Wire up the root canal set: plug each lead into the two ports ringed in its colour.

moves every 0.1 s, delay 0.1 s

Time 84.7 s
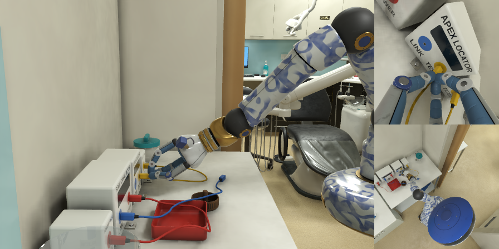C511 R481575474415552503478458588000t500490647i502502645m490504647e589487448

hold
hold
R497501500t500505498i497497498m509497496
R501501500t500499499i504501500m503500498
R503501500t500493500i512506501m496504499
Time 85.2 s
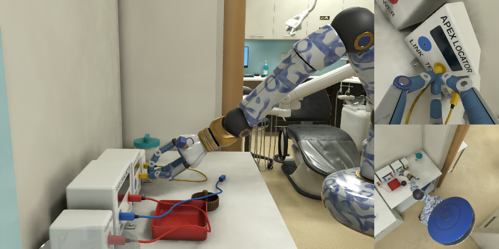C511 R481575474415552503478458588000t500490647i503502645m490504647e589487448

R503501500t500491500i514507501m493505500
R502501500t500492501m491505501
R500501500t500496500m495503501
R500501500t500499500
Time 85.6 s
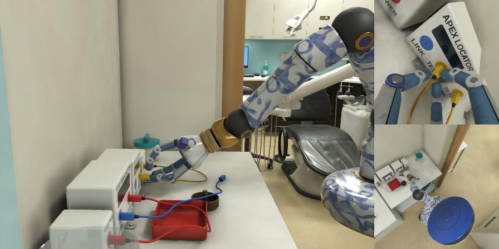C511 R482575474414551503478457588021t500481647i516509646m484509646e590487448

R501501500
hold
hold
hold
R503496501500501500500t500496500i504502500m496502500
